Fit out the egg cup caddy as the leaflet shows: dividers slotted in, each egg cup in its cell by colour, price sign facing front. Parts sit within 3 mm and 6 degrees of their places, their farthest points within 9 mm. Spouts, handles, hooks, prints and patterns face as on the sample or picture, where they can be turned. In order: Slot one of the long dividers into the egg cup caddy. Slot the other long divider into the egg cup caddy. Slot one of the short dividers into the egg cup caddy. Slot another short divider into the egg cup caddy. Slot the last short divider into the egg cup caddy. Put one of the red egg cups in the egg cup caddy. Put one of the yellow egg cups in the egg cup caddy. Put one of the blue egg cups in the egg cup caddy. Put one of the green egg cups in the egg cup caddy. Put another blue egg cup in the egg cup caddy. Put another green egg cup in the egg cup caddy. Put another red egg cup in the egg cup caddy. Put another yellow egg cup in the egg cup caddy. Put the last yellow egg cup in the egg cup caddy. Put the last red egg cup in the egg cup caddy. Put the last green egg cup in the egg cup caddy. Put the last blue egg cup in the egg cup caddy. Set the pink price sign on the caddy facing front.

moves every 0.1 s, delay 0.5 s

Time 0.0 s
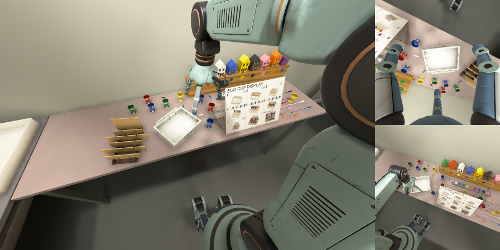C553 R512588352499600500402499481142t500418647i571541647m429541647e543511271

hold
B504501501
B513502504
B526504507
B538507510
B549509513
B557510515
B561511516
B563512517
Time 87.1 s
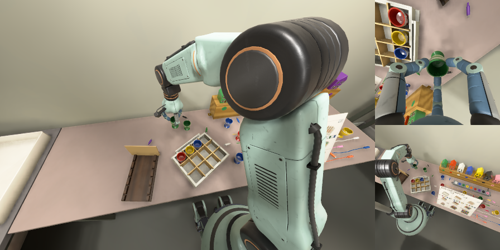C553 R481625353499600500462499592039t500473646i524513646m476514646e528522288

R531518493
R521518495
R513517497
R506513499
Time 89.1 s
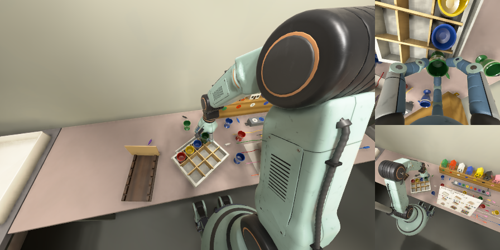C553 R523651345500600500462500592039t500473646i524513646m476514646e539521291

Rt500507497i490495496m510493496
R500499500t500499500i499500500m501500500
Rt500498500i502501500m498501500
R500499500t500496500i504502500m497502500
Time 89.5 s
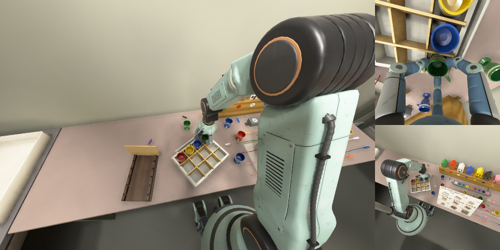C553 R523655345500600500462500592039t500473646i524513646m476514646e538523294

R500495500t500490500i510506500m491505500
R500488500t500483500i515509500m485509500
R501479499500499500500t500487500i512507500m488507500
R505472497
R517469489500496500500
R530470481500491500500
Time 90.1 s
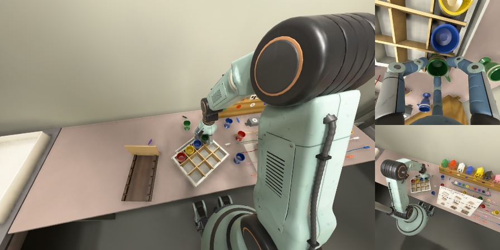C553 R523655345500600500462500592046t500469646i526515646m473516647e538523293

R540478474500488500500
R544487471499487500500
R547494470499487499500
R548499470499487499500
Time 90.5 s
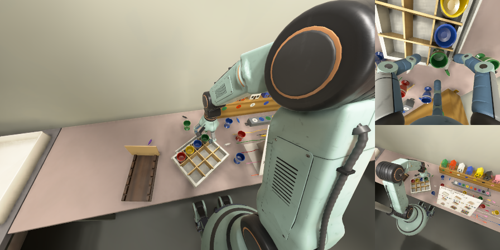C553 R525645344500600500461500592075t500454646i539522646m460523647e540519287

R545506472499488499500
R540511475500489499500
R533516479500490499500
R526519484499493499500
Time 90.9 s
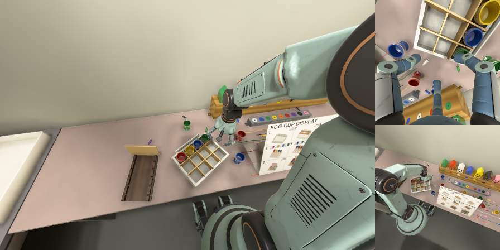C553 R542636333499600501445499584076t500454646i540523646m460523647e547512273

R518520489499496499500
R512518493
R506512496
R502507498
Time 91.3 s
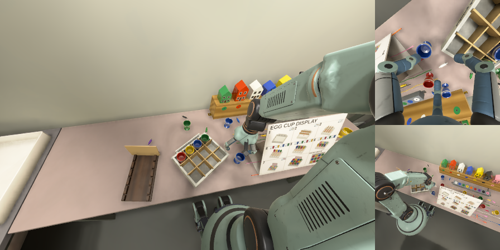C553 R561639322499600501431499573076t500454646i540523646m460523647e550510266

hold
R500501500500499500500
hold
R501500500500500500500
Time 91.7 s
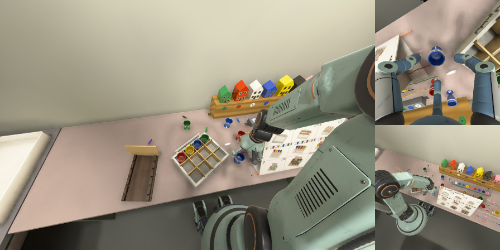C553 R568646317500600500428500569076t500454646i540523646m460523647e552511271

R500501500t500505500i496498500m504497500
R500508501
R501515502i496498500m504498500
R501518502t500504500i496498500m505498500
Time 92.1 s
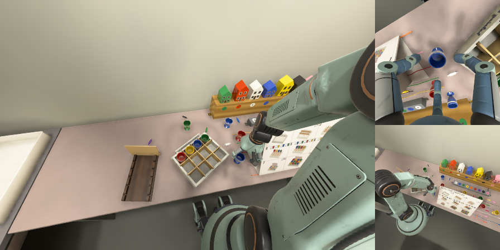C553 R568648317500600500427500569076t500454646i540523646m460523647e553512273

R501517501t500504500i496498500m505498500
R500513500t500504500i496498500m504497500
R500508500t500504500i496497500m504497500
Rt500504500i496497500m505497500
Rt500504500i496497500
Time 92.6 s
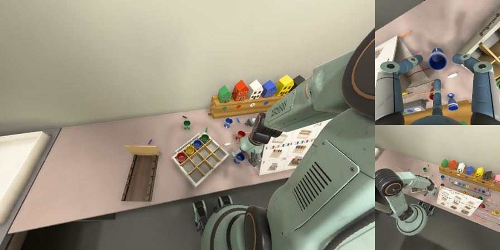C553 R569652317500600500427500569068t500459646i536521646m463521647e554513276

Rt500504500i496498500m505498500
Rt500504500i496498500m505497500
Rt500504500i496498500m505497500
Rt500504500i496498500m505497500
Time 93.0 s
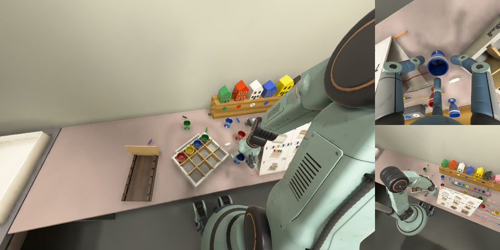C553 R569657318500600500427500569058t500463646i532519647m468518647e555516282

Rt500504501i496498500m505497500
Rt500501500i497498499m504498499
Rt500507497i489494496m511494495
Rt500513494i482490492m518490491
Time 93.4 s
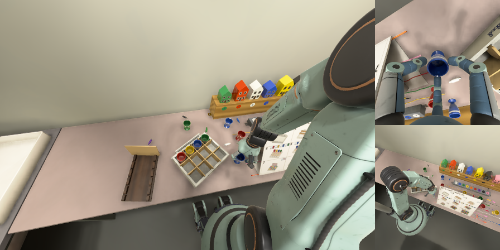C553 R569657318500600500427500569047t500468646i528516646m473516647e555516282

R500500500t500515494i480489491m520489490
R500495500
R499488500
R495477499500501500500
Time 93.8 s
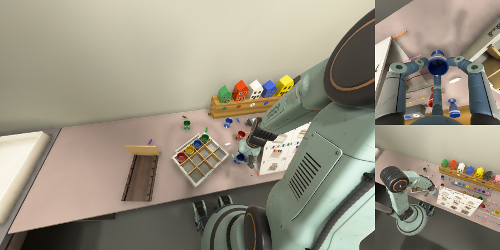C553 R569657318500600500427500569042t500470647i526515647m476514647e555516282

R490469498
R478464496500503500500
R465464493500505500500
R456469492500506500500
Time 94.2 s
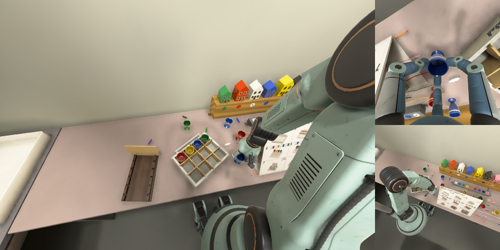C553 R569657317500600500427500569040t500472646i525514646m477513646e555515282

R452474491500506500500
R449477491499507501500
R448479491499507501500
R447481491500506501500
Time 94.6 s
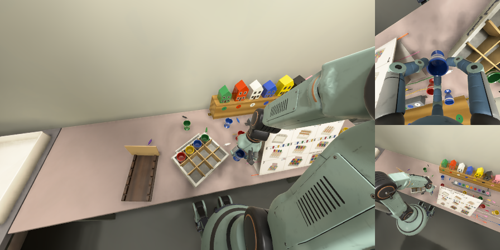C553 R564644317500600500429500571040t500472646i525514646m477513646e551510268

R447486491500506501500
R447496491500507501500
R447505492499507502500i481491491m518488491
R453512492499505502500
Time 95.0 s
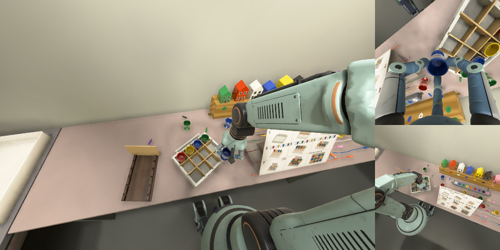C553 R544632313501600501436500577040t500472646i525514646m477513646e549507252

R460517493500504501500
R470519495
R479519496
R487516498
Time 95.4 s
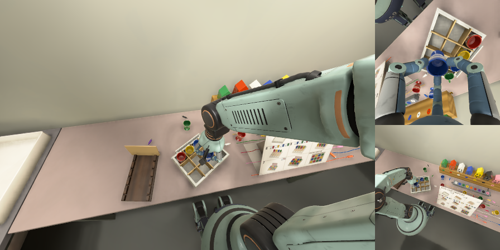C553 R518626308501600501445500584040t500472646i525514646m477513646e552507250

R494512499
R498507500
hold
hold
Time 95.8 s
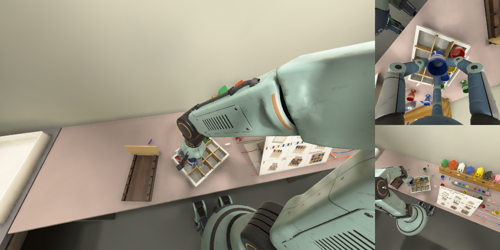C553 R503633306501600501449500586040t500472646i524514646m476513646e546508260

hold
R499506500499500501500m519490491
R499513501
R499522501
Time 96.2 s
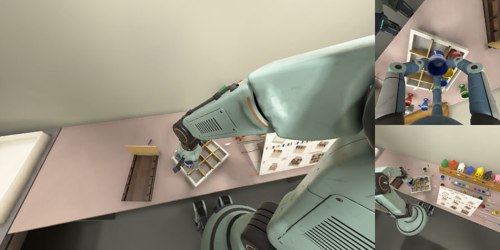C553 R500638305500600501449500586040t500472646i524514646m476513646e542510264

R499527500
R500527500i483490493
R500524500
R500518500
R500511500
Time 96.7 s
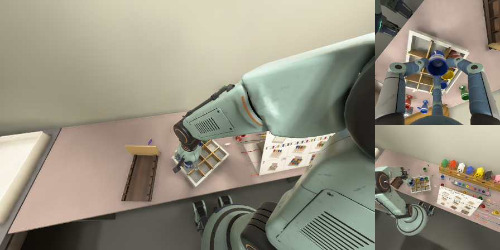C553 R500640305499600500449500586040t500472646i524514646m476513646e540510266

R500506500
R500503500
hold
hold
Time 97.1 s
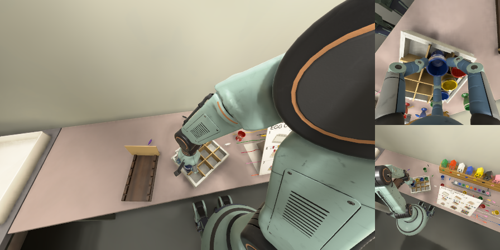C553 R500652305500600500449500586040t500472646i525514646m477513646e533514275

Rt500507498i490495497m510495497
R500500500t500501500i499500500m501500500
Rt500498500i502501500m498501500
R500499500t500496500i503502500m497502500
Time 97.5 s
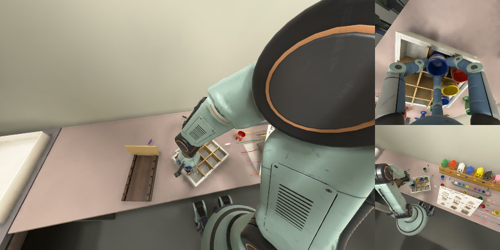C553 R500655305500600500449500586040t500472646i525513646m477513646e531516277

R500495500t500489500i509505500m489506500
R500489500t500483500i514509500m483510500
R500479501t500488500i511507500m487508500
R500471506
R499468520
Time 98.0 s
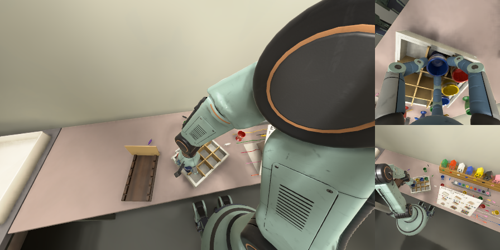C553 R500655305500600500449500586044t500470646i527515647m475514647e531516277

R499471534
R498478546
R497484553
R497490556
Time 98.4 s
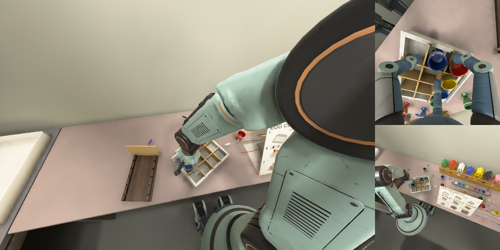C553 R500648306499600500449500586074t500455646i538522647m461522647e534513273

R498495556
R498501557
R498506555
R498510553501501499500
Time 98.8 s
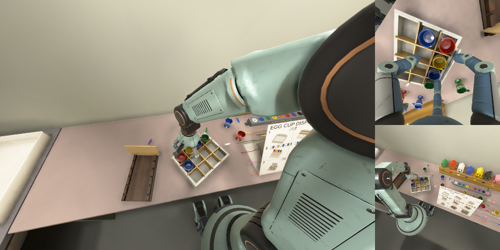C553 R499637322499600499449500586076t500454646i539522647m460523647e538512272

R498513550
R498516543
R498517534
R499517524
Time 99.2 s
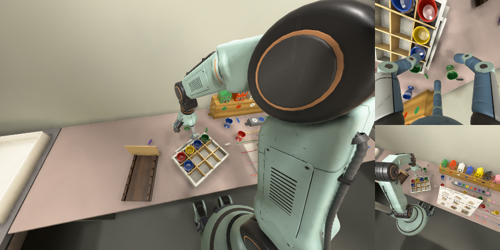C553 R498636346499600499449501586076t500454646i540523647m460523647e533518284

R499516516
R499513508
R500508503
R500504501
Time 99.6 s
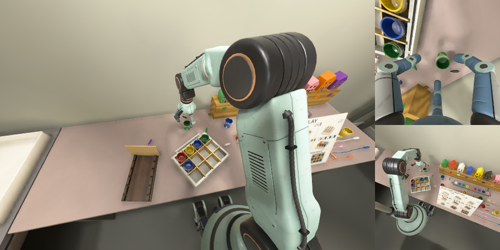C553 R497642366500600499450501586076t500454646i540523647m460523647e529529299

R500501500
hold
hold
R501508500t500505500i496498500m504497500
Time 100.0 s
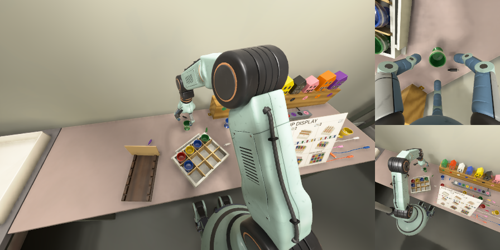C553 R497648372500600499450501586076t500454646i540523647m460523647e527536306

R501516500
R501519500i496498500m504497500
R500517500t500505500i496498500m505498500
R500512500i496498500m505498500
R500508500t500505500i496498500m505498500
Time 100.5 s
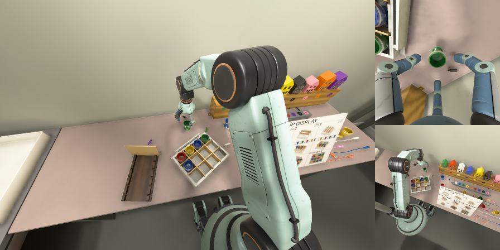C553 R497649372500600500450500586076t500455646i539523647m460523647e527537306

Rt500505500i496497500m505497500
Ri496497500m505497500
R500500500t500504500i496497500m505497500
Rt500504500i495498500m505497500
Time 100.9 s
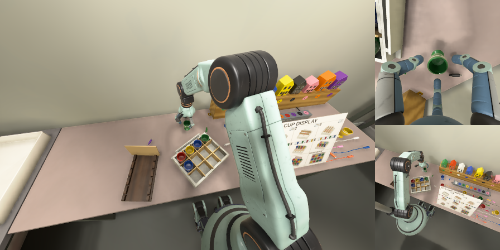C553 R497656372500600500450500586064t500461646i535520647m465520647e526540309

Rt500504500i495498500m505497500
Rt500504500i495498500m505497500
Rt500504500i496497500m505497500
Rt500504501i500499500m500499500
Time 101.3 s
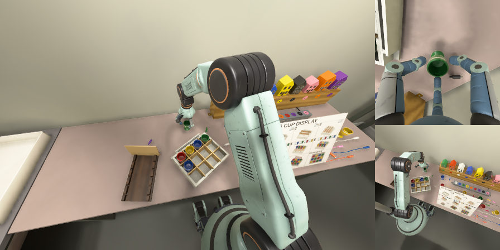C553 R497657372500600500450500586053t500466646i530517647m471517647e525541310

Rt500505499i493496498m508495497
Rt500510496i485492494m515491493
R500499500t500515493i479488490m521488489
R500495500m520489490
R500488499i480489491
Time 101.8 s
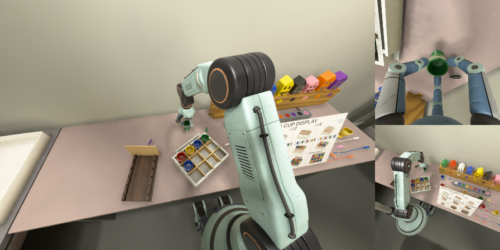C553 R497658372500600500450500586043t500471647i526515647m475514647e525541310

R501477496i480490491
R502468490
R505463478
R507463466
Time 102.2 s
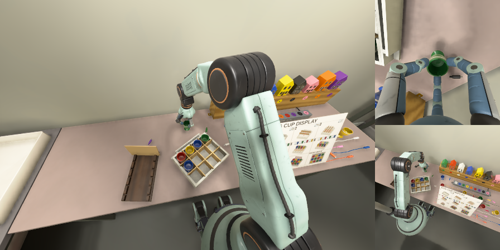C553 R497657372500600500450500586039t500473646i525514646m477513646e526541309

R509467457
R511473451
R513478449
R513482448
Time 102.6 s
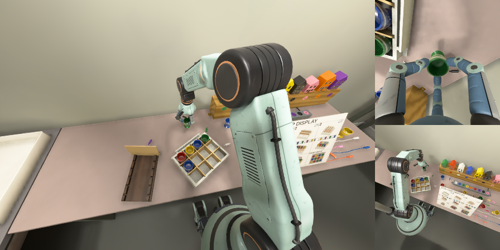C553 R498648370500600500450500586039t500473646i525514646m477513646e527535305

R514488447
R514495448
R512503452
R509510459
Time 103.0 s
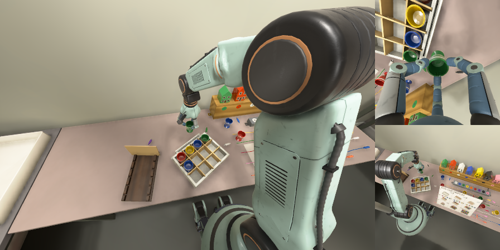C553 R502634353500600501450499586039t500473646i525514646m477513646e533521289

R506515469
R504517477
R503515486
R501512494
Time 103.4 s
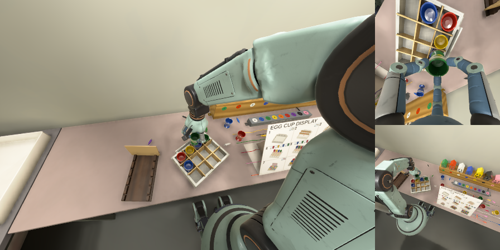C553 R508629328500600501450499586039t500473646i525514646m477513646e541511271

R500508498500499500500
hold
R500501500
hold
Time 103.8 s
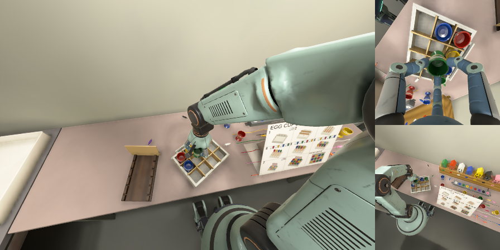C553 R511635315500600500450500586039t500473646i525514646m477513646e544509264

Ri479491490m520490491
hold
R500500500
R500505500
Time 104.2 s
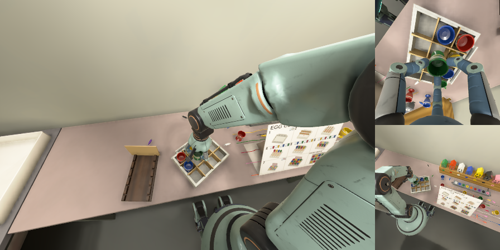C553 R511638314500600500449500586039t500473646i525514646m477513646e543510266

R500511501
R500519501500500501500
R500527501
R500528500
R500524500
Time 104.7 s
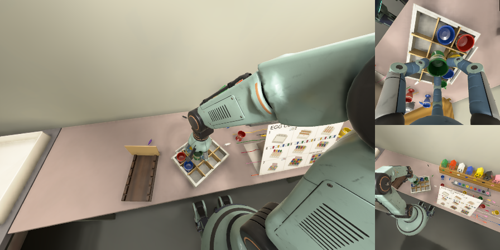C553 R511638315500600500449500586039t500473646i525515646m477514646e543510266

R500517500
R500510500
R500506500i480490491m520491491
R500503500
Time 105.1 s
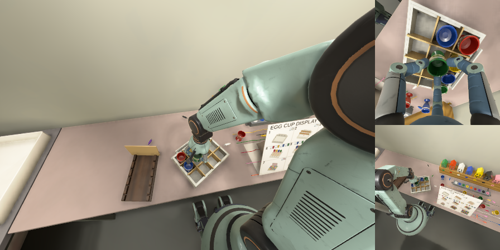C553 R511646315500600500449500586039t500473646i524515646m476514646e539512273

hold
hold
Rt500510496i484493494m516493494
R500499500t500503499i495497498m505498498
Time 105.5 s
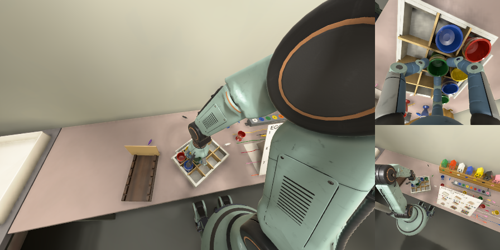C553 R511654315500600500449500586039t500473646i524515646m476514646e536516279

Rt500499500i501500500m499500500
R500499500t500497500i502501500m497501500
R500495500t500495500i504502500m496502500
R500488500t500482500i514509499m484509499
R502479500i514508500
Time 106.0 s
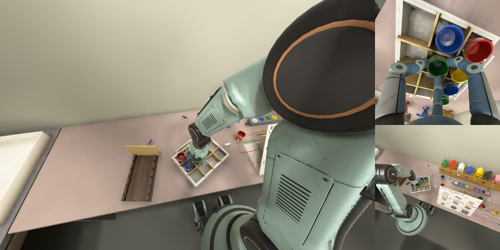C553 R511655315500600500449500586040t500473646i525515646m477514647e535516280

R505472502t500488500i510506500m489506500
R516470509
R528472516
R538478522
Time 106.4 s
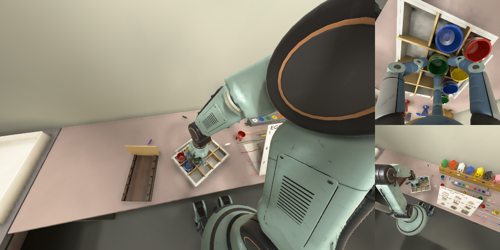C553 R511653315500600500449500586048t500469646i528516647m473516647e536515279

R544484526
R546490528
R547494528
R548498528
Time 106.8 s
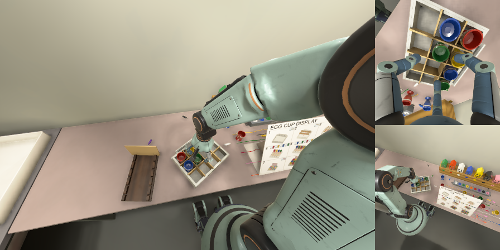C553 R516642318499600500449499586077t500454646i540523647m460523647e542511270

R548500529
R548504528
R548507527
R547510526
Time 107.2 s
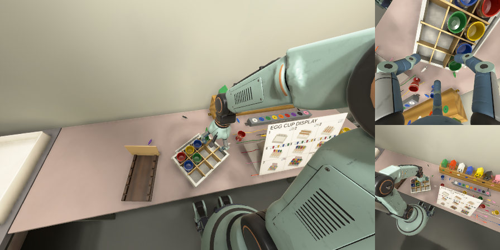C553 R534635329499600500449499586077t500454646i540523647m460523647e546510268

R546512524
R540514520
R533516517
R524518512
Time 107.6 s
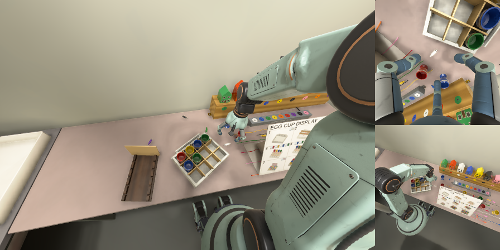C553 R555635341499600500449499586077t500454646i540523647m460523647e549513276

R516519508
R508515504
R504511502
hold
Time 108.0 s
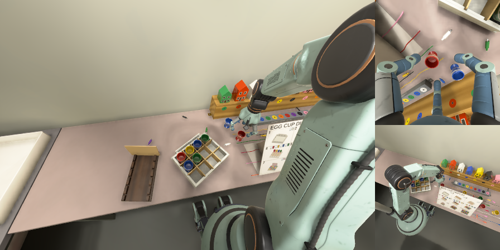C553 R573641350499600500449499586077t500454646i540523647m460523647e556518287

R500502500
hold
hold
hold
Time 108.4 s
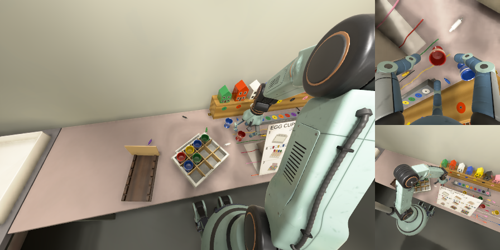C553 R579647353499600500449500586077t500454646i540523647m460523647e560523294

R499508499t500505500i496497500m505498500
R498516498
R498519498i496497500m505498500
R499517500t500504500i496498500m504497500
R500512500t500504500i496498500m504497500
